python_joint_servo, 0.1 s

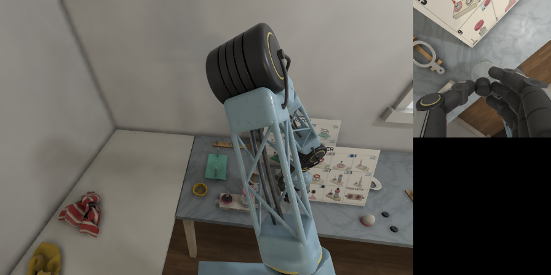R joints -32 39 -60 134 55 40 72, 487 -145 981, -2 -1 -100, -79 -62 2, 27, tips 0 -24 175, 30 20 177, 0 26 178, -30 19 176. Torso joints 580. Base. Camera 23 206 1737, 73 2 -68, 3 -100 0
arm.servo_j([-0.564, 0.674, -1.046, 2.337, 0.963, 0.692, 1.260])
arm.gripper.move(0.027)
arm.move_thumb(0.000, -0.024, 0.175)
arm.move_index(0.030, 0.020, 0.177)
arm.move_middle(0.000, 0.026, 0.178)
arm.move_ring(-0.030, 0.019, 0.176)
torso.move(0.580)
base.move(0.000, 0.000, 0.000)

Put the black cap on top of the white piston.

arm.servo_j([-0.655, 0.567, -1.006, 2.345, 0.798, 0.657, 1.509])
arm.gripper.move(0.012)
arm.move_thumb(0.000, -0.019, 0.173)
arm.move_middle(0.000, 0.017, 0.176)
